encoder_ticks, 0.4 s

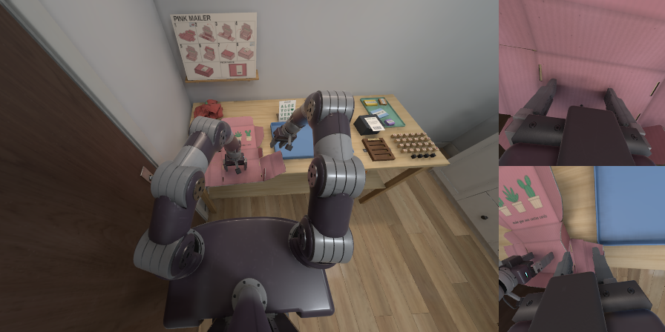R joints 6 44 17 83 32 33 -36, 549 -178 937, 16 27 -95, 8 -96 -26, 40. L joints -19 55 25 74 -3 23 23, 493 42 816, 6 0 -100, 2 -100 0, 93. Torso joints 761. Base. Camera 11 -4 1622, 52 -3 -85, -6 -100 0
2119,2544,2243,2989,2411,2420,1636,40,1828,2679,2327,2890,2013,2308,2312,93,761,0,0,2048

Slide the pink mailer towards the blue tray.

2119,2543,2243,2989,2412,2420,1635,40,1789,2703,2314,2859,2007,2326,2352,94,761,0,0,2048
